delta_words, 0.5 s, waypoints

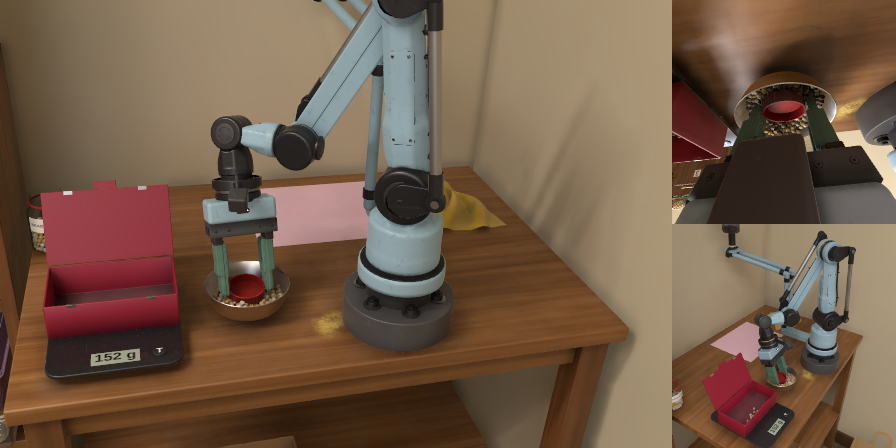R -102 589 892, 11 94 -32, 95 0 32, 53. Camera 1450, 2 48 88, 100 -5 0

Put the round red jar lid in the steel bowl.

R right 0 open 15
